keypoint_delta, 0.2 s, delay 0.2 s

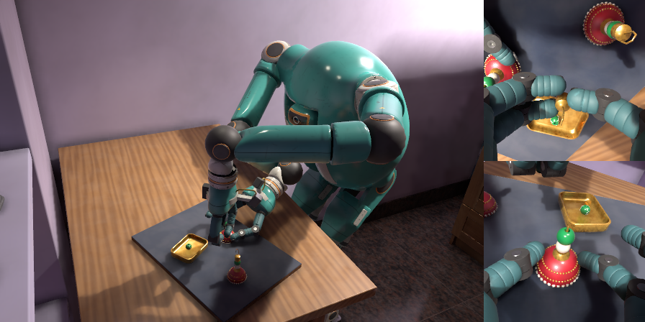R -11 625 770, -68 33 -66, -73 -22 64, 47, tips 0 -26 145, 12 57 146, -12 19 146. L -24 587 691, -1 100 0, -26 0 -97, 3, tips 0 11 129, 12 -7 129, -12 -12 131. Base. Camera 663, 2 49 87, 100 -4 0

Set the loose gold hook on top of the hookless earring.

R500500500497500503503502497t500502500i500500500m500499501 L514493564506500505495499497t500497499i500499500m500506498
